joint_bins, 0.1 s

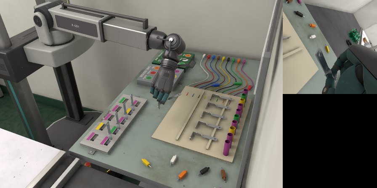R joints 6 88 196 -44 -86 68, 717 -208 902, -23 -14 -96, 25 -97 9, 0, tips 18 41 103, 20 52 101, 7 32 70, -8 29 65, -17 31 56. Torso joints 618. Base. Camera 1052 -941 1517, -41 71 -57, 89 45 -7

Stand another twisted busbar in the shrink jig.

127 130 118 131 133 139 0 128 128 128 128 128 128 128 128 128 128 128 128 128 128 128 128 128 128 128
